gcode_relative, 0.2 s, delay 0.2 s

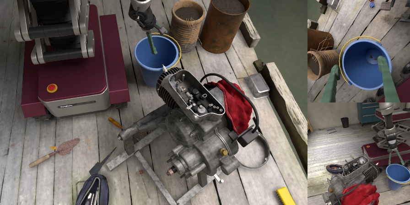R 160 433 390, -16 37 -91, 73 -57 -36, 96. Camera 888 230 1204, -45 12 -88, 20 98 4

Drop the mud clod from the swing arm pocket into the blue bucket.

G91 G1 X0.5 Y-0.2 Z0.6
